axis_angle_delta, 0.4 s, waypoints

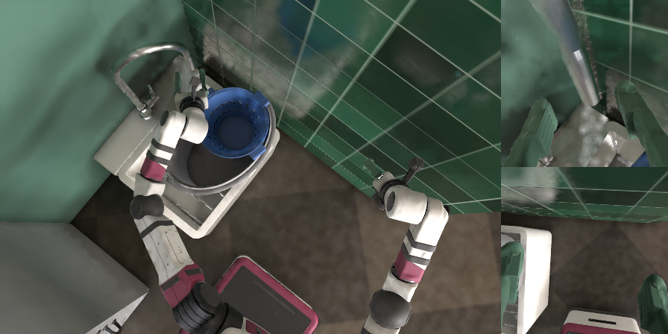R 602 39 807, 31 14 -94, -17 -96 -20, 100. L 541 637 662, 61 62 -50, 72 -70 0, 53. Camera 297 239 1917, 11 7 -99, 62 -79 1

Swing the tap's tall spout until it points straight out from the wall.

right position: 0.0 0.0 0.0
left position: 4.3 4.7 -1.7; rotation: 0.42 -0.91 -0.01 0.3; gripper: 4.0
